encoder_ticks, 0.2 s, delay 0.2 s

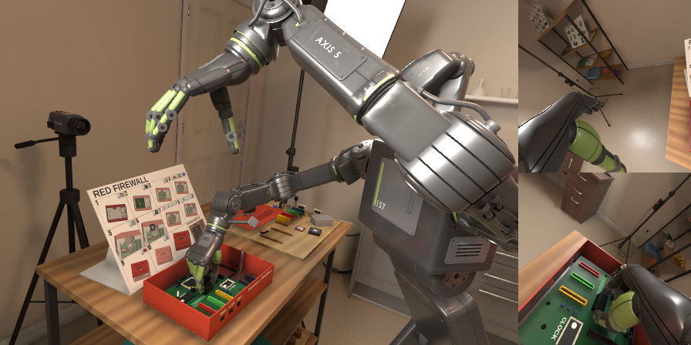R joints 48 41 -58 94 66 -57 -4, 513 -135 55, -6 4 -100, 69 72 -1, 15, tips 15 26 124, 15 67 125, 7 45 63, -10 42 56, -22 41 51. L joints 111 24 -70 72 72 -98 45, 578 120 478, 0 0 -100, -100 0 0, 96, tips 15 12 123, 21 -106 124, 4 -106 125, -13 -107 122, -28 -104 102. Torso joints 443. Base. Camera 610 605 568, -26 -93 -25, -97 24 11
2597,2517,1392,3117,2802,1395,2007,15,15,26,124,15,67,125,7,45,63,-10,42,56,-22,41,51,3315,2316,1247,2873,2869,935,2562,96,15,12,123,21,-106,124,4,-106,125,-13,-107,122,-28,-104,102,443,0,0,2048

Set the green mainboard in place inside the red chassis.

2592,2515,1391,3114,2796,1400,2012,0,17,47,119,18,48,119,7,45,63,-11,43,56,-21,40,51,3315,2316,1247,2873,2869,935,2562,96,15,12,123,21,-106,124,4,-106,125,-13,-107,122,-28,-104,102,443,0,0,2048
